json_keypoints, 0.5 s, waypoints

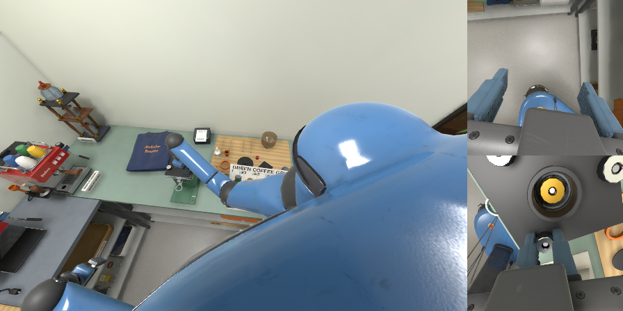R 564 -108 1023, 1 0 -100, 55 -83 0, 21. L 376 387 1032, 29 18 -94, 50 -86 -1, 94. Base. Head -38 55. Camera 87 -44 1741, 45 -35 -82, -62 -79 0
{"right": {"points": [563.7, -108.2, 1143.3, 552.9, -91.0, 1023.3, 575.8, -125.3, 1023.4]}, "left": {"points": [341.0, 365.5, 1144.6, 404.7, 337.4, 1031.4, 347.5, 436.0, 1032.1]}, "base": [0.0, 0.0, 0.000], "head": [-0.663, 0.960]}

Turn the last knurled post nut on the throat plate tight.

{"right": {"points": [563.4, -108.3, 1143.1, 570.9, -94.2, 1023.0, 556.9, -123.5, 1023.1]}, "left": {"points": [341.0, 365.5, 1144.6, 404.7, 337.3, 1031.5, 347.5, 435.9, 1032.2]}, "base": [0.1, 0.1, 0.000]}
